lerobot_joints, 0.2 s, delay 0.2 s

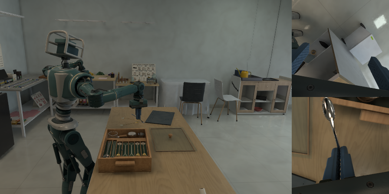R joints 97 109 -90 111 -90 96 -73, 267 -540 1092, 0 0 -100, -96 27 0, 4. L joints 75 90 -57 121 -82 91 122, 367 378 1165, 23 -10 -97, 97 1 23, 110. Torso joints 501. Base. Camera -585 -1535 1577, 66 71 -25, 74 -67 2
{"right_j1.pos": 96.6, "right_j2.pos": 108.8, "right_j3.pos": -90.3, "right_j4.pos": 110.8, "right_j5.pos": -90.0, "right_j6.pos": 96.4, "right_j7.pos": -72.5, "right_grip.pos": 3, "left_j1.pos": 75.2, "left_j2.pos": 90.2, "left_j3.pos": -57.0, "left_j4.pos": 121.5, "left_j5.pos": -82.1, "left_j6.pos": 91.1, "left_j7.pos": 122.1, "left_grip.pos": 100, "t1.pos": 501.5, "forward.pos": 0.0, "left.pos": 0.0, "turn_left.pos": 0.0}

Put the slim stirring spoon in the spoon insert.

{"right_j1.pos": 96.6, "right_j2.pos": 109.0, "right_j3.pos": -90.5, "right_j4.pos": 110.4, "right_j5.pos": -90.0, "right_j6.pos": 96.2, "right_j7.pos": -73.2, "right_grip.pos": 0, "left_j1.pos": 75.4, "left_j2.pos": 90.1, "left_j3.pos": -56.8, "left_j4.pos": 122.2, "left_j5.pos": -82.1, "left_j6.pos": 91.4, "left_j7.pos": 122.9, "left_grip.pos": 100, "t1.pos": 501.5, "forward.pos": -8.0, "left.pos": -10.6, "turn_left.pos": -3.1}
